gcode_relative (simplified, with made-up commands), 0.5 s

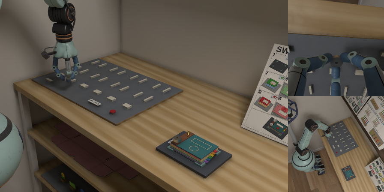R 362 151 74, 0 0 -100, 41 91 0, 19, tips 0 -16 146, 15 9 146, -17 9 146. Base. Camera -264 -878 580, 64 62 -44, 70 -71 2

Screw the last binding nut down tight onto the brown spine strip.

G91 G1 X17.2 Y-119.3 Z1.2 A0.1 B-0.2 C12.1 S5.0
